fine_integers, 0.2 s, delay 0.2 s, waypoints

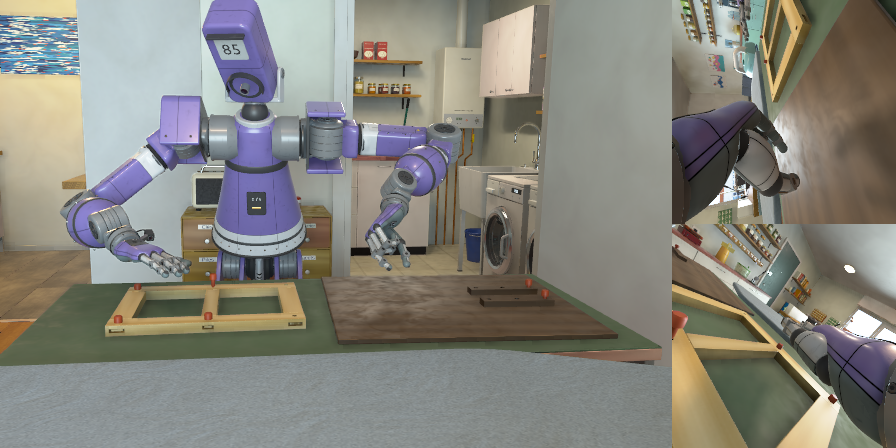R 561 -162 889, 36 31 -88, 68 57 47, 30, tips 55 104 74, 27 143 97, 4 153 102, -17 145 98. L 477 318 934, 63 35 -69, -47 88 1, 19, tips 15 -23 124, 16 -71 126, 7 -44 75, -10 -40 66. Base. Camera 1775 82 1243, -98 8 -17, 8 100 1
56102,-16243,88904,12114,25955,6527,2965,5548,10367,7435,2653,14333,9679,411,15331,10196,-1734,14486,9757,47742,31799,93375,-5703,22764,2530,1924,1515,-2302,12426,1551,-7085,12571,664,-4368,7462,-1023,-4032,6551,0,0,0

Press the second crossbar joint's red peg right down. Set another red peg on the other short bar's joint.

55808,-14983,88893,12257,25862,6508,2899,5546,10368,7433,2656,14336,9675,441,15255,10248,-1731,14492,9750,48453,42167,93252,-7990,22098,3552,1877,1548,-2297,12425,1564,-7013,12571,662,-4382,7469,-1021,-4032,6561,-3,-14,0
